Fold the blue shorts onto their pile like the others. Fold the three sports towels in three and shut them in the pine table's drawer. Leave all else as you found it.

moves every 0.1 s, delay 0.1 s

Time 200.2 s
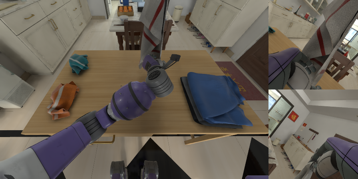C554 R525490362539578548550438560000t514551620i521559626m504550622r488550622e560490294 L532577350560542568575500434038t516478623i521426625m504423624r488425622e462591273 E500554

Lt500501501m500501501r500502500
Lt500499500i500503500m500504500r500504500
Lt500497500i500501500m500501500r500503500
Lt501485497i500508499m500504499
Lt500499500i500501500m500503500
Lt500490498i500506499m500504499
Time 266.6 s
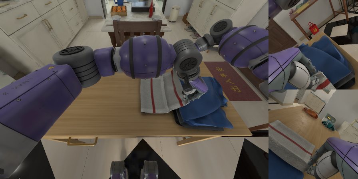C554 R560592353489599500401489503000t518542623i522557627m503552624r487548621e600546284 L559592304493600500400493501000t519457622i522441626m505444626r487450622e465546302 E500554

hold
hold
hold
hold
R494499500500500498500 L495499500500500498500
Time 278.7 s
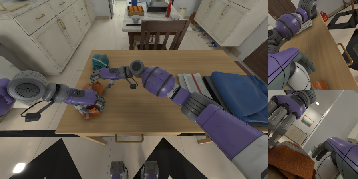C554 R455602331438579499421438499067t515506625i521588626m504588625r487588621e559579286 L456602295500600500404500472046t515484625i521423625m504422625r487422622e378538244 E500554

R489504499500500505500t500495500i500505500m500505500r500505500 L500512500500496500500
R487502499500500503500 L500510500500497500500
R485500500 L500508500
R485500500e489497503 L500508500
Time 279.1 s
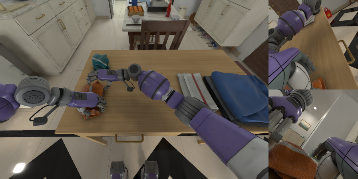C554 R450603331433575499426433499077t515501625i521593626m504593625r487594622e554582284 L456607295500600500406499466046t515484625i521423625m504422625r487422622e378539244 E500554

R488500500e492497503 L500506500
R491500500e494498502 L500504500
R495500500e496500500
Re499500500
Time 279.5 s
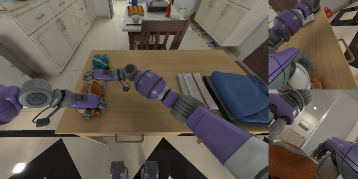C554 R446603331433575499426433499078t515500625i521593626m504593625r487594622e550581285 L456609295499600500406499466046t515484625i521423625m504422625r487422622e378540244 E500554

hold
hold
R499499500t500502500i500499500m500498500r500498500 L500497501
R498498500t500505500r500495500 L499495501
R498496501500501501500t501520500i500490501m500494500 L499493502
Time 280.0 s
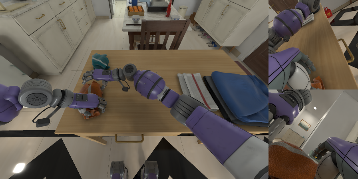C554 R446603331433575499425433499077t515501625i521593626m504593625r487594622e549581285 L456608295499600500406499466046t515484625i521423625m504422625r487422622e378540244 E500554

R499495501t500503500i500497500m500496500r500496500 L499492501
R500495500t500502500i500498500m500495500r500496500 L500491501
R501495500t500498500i500500499m500495500r500495500 L500491500
R502496500m500495500r500495500 L500492500
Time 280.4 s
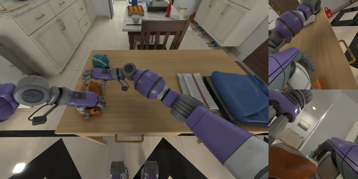C554 R445601331433574499426433500064t515509625i521588626m504588625r487588622e549581285 L456605295499600500406499466046t515484625i521423625m504422625r487422622e378538244 E500554

R503496500t500503500i500496500m500495500r500495500 L500494500
R503497500i500496500m500495500r500496500 L500495500
R503498500t500503500i500493500m500495500r500495500 L500496500
R503500500t500503500i500496500m500495500r500495500
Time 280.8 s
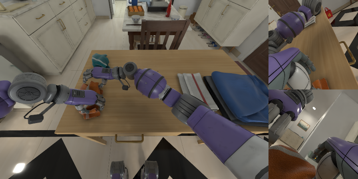C554 R446599331433574499426433500057t515511625i521585626m504582625r487582622e551580286 L456602295499600500406499466046t515484625i521423625m504422625r487422622e378538243 E500554

R503501500t500506500i500495500m500495500r500495500 L501499499
R503501500t500503500i500495500m500495500r500495500 L501499498
R503501500t500506500i500495500m500495500r500495500 L501499498
R503501500i500494500m500495500r500495500 L501499498
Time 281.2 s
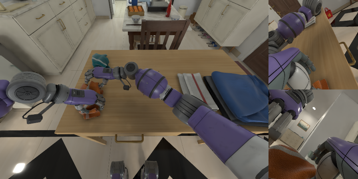C554 R447600331433574499426433500046t515516625i521579626m504575625r487576622e552581285 L456602295499600500406499466046t515484625i521423625m504422625r487422622e378537243 E500554

R503502500t500507500i500494500m500495500r500495500 L501499497
R503502500i500494500m500495500r500495500 L501500497
R503502500t500505500i500494500m500495500r500495500 L501500497
R503502500t500506500i500494500m500495500r500495500 L501500497
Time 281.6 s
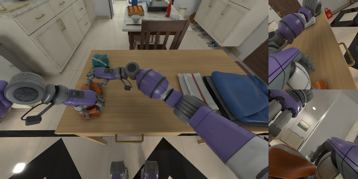C554 R448600331433574499426433499034t515522625i521571626m504569626r487570622e553581285 L456601294499600500406499466046t515484625i521423625m504422625r487422622e377537242 E500554

R503502500t500506500i500494500m500494500r500495500 L501500497
R503502500t500506500i500494500r500495500 L501500498
R503501500t500506500i500494500m500494500r500495500 L501500498
R502501500t500506500i500495500r500496500 L501500498
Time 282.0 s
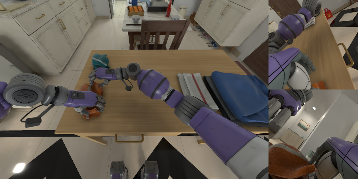C554 R450601331433574499426433500020t515528625i521564626m504563626r487564622e553581285 L457601293499600500406499466046t515484625i521423625m504422625r487422622e377537242 E500554

R502501500t500506500i500494500m500494500r500495500 L501501498
R502501500t500506500i500495500r500495500 L500501498
R502501500t501514495i500491497m500495498r500492500 L500502498
Rt503529488i499483493m501491496r500492500
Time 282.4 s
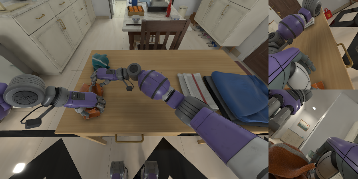C554 R451601331433574499426433500007t515535625i521557626m504557626r487558622e554582284 L457602292499600500406499466046t515484625i521423625m504422625r487422622e377537242 E500554

R501500500t503529486i499483492m501491496 L501500500
Rt502521491i499487495m500494498
Rt504528484i497481491m500495497
Rt505534479i496477488m500493496r500499500 L500501500
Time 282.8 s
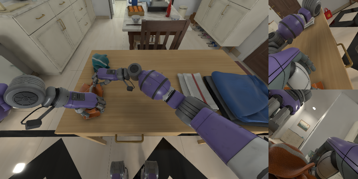C554 R451601331433574499426433500000t515544622i523554625m505549623r487550622e554582284 L457602292499600500406499466046t515484625i521423625m504422625r487422622e377537242 E500554

R501501500t506534478i496476488
Rt506532480
Rt507532480i497475488m501493497r500499500
Ri498474487
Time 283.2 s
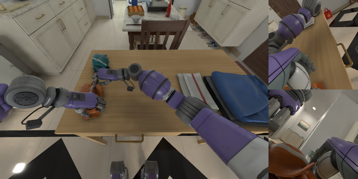C554 R451602331433574499426433500000t513547621i521555625m504549622r487549622e555582284 L457602292499600500406499466046t515484625i521423625m504422625r487422622e377537242 E500554

Rr500499500
Rt508533479m501492496
Rr500499500
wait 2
L500503499
